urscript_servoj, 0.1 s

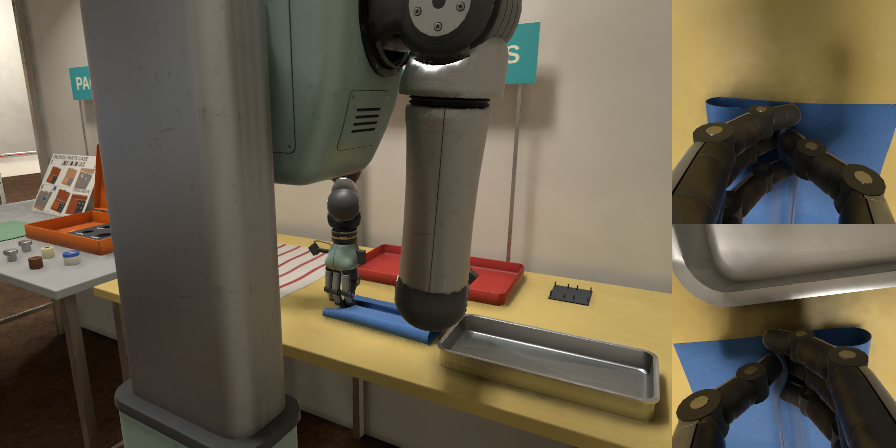R joints 1 -4 -16 97 -25 -100 -138, 441 -73 826, 0 -1 -100, -100 3 0, 0, tips 0 -10 145, 23 -5 144, 0 7 148, -23 0 144. L joints 71 30 -108 97 -64 -20 -28, 440 142 827, 0 0 -100, 100 -4 0, 0, tips 0 6 144, 23 2 143, 0 -10 147, -23 4 144. Torso joints 860. Base. Camera -464 -425 1281, 81 53 -24, 54 -84 -2
servoj([0.0237, -0.0771, -0.2799, 1.6921, -0.4339, -1.7501, -2.4033]) # right
rq_move(255) # right
set_thumb([0.000, -0.010, 0.145]) # right
set_index([0.023, -0.005, 0.144]) # right
set_middle([0.000, 0.007, 0.148]) # right
set_ring([-0.023, 0.000, 0.144]) # right
servoj([1.2331, 0.5288, -1.8891, 1.6883, -1.1104, -0.3492, -0.4813]) # left
rq_move(255) # left
set_thumb([0.000, 0.006, 0.144]) # left
set_index([0.023, 0.002, 0.143]) # left
set_middle([0.000, -0.010, 0.147]) # left
set_ring([-0.023, 0.004, 0.144]) # left
set_torso([0.860])
set_base([0.000, 0.000, 0.0000])

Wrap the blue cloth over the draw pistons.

servoj([0.0246, -0.0779, -0.2787, 1.6927, -0.4341, -1.7513, -2.4039]) # right
rq_move(194) # right
set_thumb([0.000, -0.028, 0.145]) # right
set_index([0.023, 0.020, 0.147]) # right
set_middle([0.000, 0.026, 0.147]) # right
set_ring([-0.023, 0.024, 0.146]) # right
servoj([1.2352, 0.5303, -1.8877, 1.6889, -1.1125, -0.3472, -0.4810]) # left
rq_move(193) # left
set_thumb([0.000, 0.028, 0.145]) # left
set_index([0.023, -0.024, 0.146]) # left
set_middle([0.000, -0.026, 0.146]) # left
set_ring([-0.023, -0.020, 0.146]) # left
set_base([0.000, 0.000, 0.0001])
